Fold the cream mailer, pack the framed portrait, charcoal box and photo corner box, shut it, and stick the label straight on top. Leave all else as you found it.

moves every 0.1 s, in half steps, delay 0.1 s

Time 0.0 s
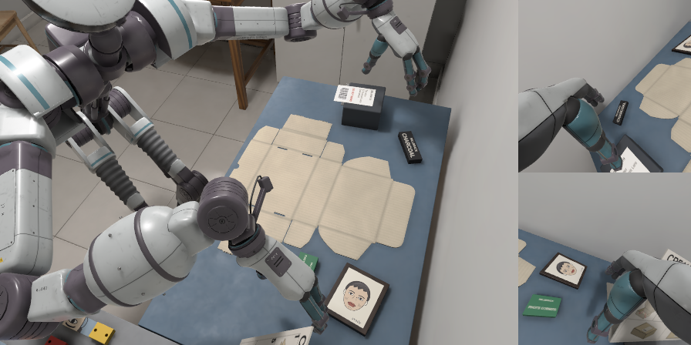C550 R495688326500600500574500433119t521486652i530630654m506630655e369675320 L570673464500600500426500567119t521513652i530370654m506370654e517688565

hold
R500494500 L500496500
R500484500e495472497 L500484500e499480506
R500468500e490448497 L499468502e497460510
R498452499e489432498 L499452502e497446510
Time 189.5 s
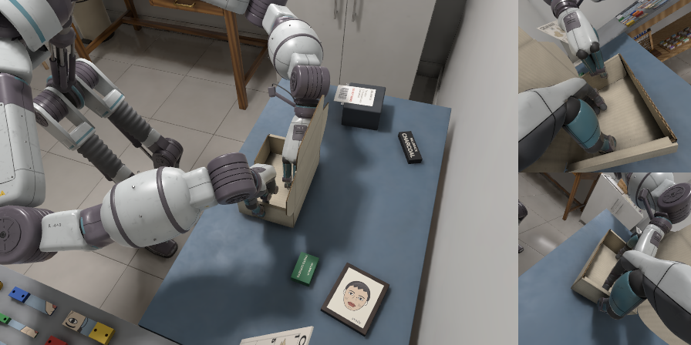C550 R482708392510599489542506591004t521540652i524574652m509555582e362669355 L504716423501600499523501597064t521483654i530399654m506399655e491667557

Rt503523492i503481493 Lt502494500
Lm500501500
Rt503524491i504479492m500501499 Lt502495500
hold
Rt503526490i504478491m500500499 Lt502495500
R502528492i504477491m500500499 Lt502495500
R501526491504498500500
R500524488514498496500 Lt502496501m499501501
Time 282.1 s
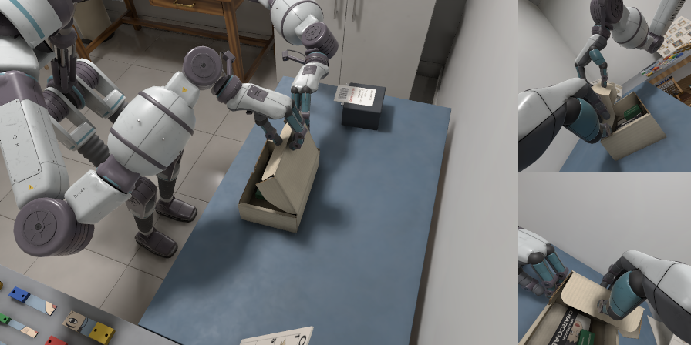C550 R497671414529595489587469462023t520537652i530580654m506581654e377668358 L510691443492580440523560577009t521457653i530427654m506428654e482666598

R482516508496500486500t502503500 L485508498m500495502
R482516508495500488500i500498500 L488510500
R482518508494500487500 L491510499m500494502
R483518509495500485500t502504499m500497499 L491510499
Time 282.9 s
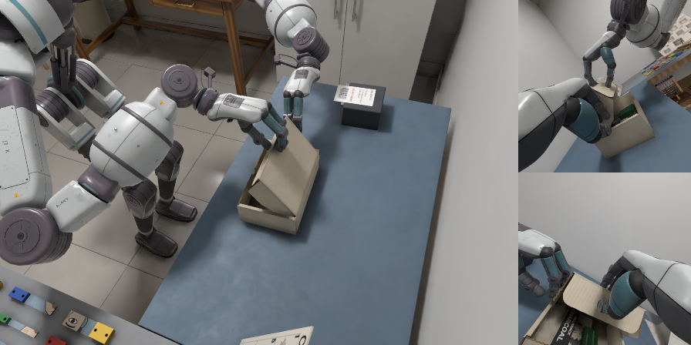C550 R490676417546587483580451465022t520537653i530579654m505580654e364673357 L506694444493579440521560577010t521457653i530427654m506426655e481666601

R484522507494500487500t502500500i499500500m500498500 L492512502e497504501
R485524505495502485500 L493512500e497504501
R487524506495500485500t501500500 L493512500e497506501
R491518504497500489500i501500500 L496508500e497504501
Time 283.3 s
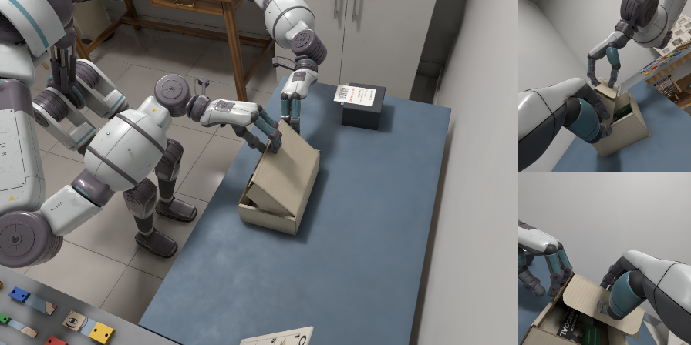C550 R486679418554582480574442466024t520536653i529580654m505581655e357677358 L504697445493579440522560577011t521457653i530427654m505425655e480667602

R496512502499500495500t501500500 Lm500498501e500502500
hold
hold
hold
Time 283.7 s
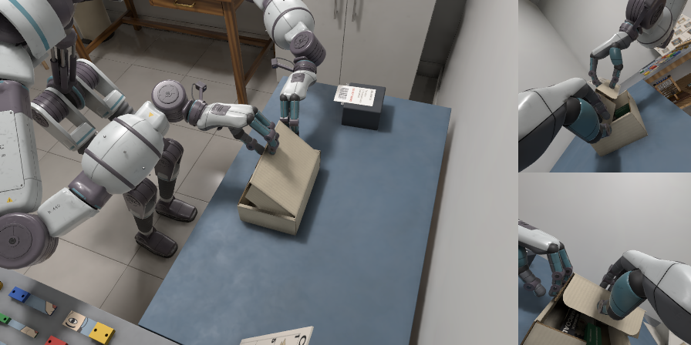C550 R485681419557579479572439467025t520535653i530580654m505581655e354679358 L504697445493579440522560577010t521457653i530427654m505426655e480667602

R495518501492500486500t502502500 L510494522
R484534504485498475500t502506499i499497499m501497498e448520509 L518488543
R475546506482496468500 L524486558m501501499
R478544506483496469500 L521486554m500503499
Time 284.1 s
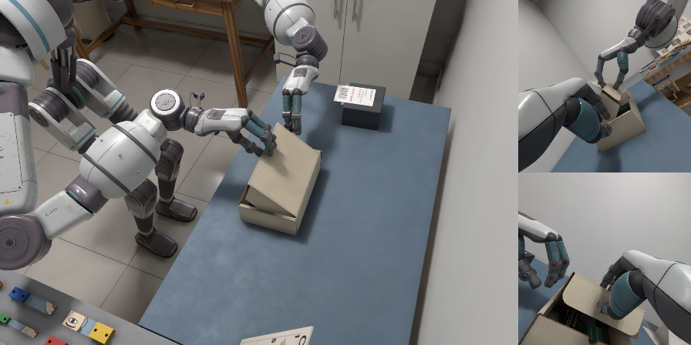C550 R483684419566571475565430472023t521537653i530580654m506581655e349681359 L506696450493580440522560577011t521457653i530427654m505424656e479666605

R480548507487498471500t500504499m500496499 L514494536
R483544506489500475500t500502500i500498500m500497500 L506498513
R486534504495500492500t500501500i500499500m500499500
R492518502503500511500t500499500i500501500m500501500e500494496
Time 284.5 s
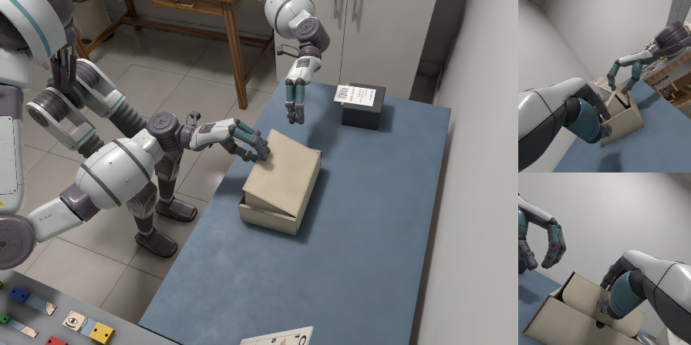C550 R480691420577556470552417479023t521537653i529580654m506580655e338686363 L508695456493580440522560577010t521457653i530427654m505427655e476665611

R495506501508500521500e514484488
R494506503509500524500t500499500i500501500m500501500
R494506503509500524500t500498500m500500499
R495504501508500521500t500497500i500502500m500502499
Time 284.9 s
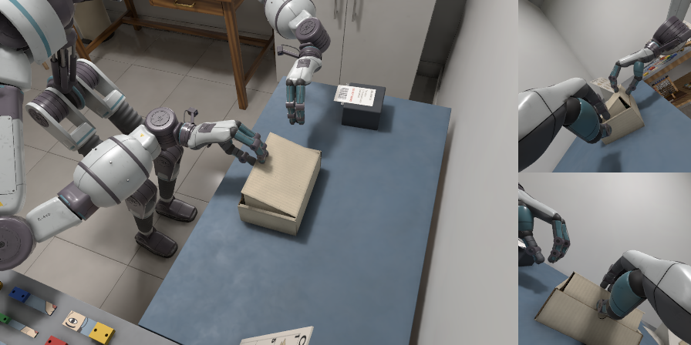C550 R478694421569567474563426475026t521536653i529583655m506583655e339685362 L508695456493580440522560577010t521457653i530427654m505427655e476665610

R495508501510500527500t500497500i500502499m500502499
R494514503512500530500e526480487
R496508502508500521500
R497504501
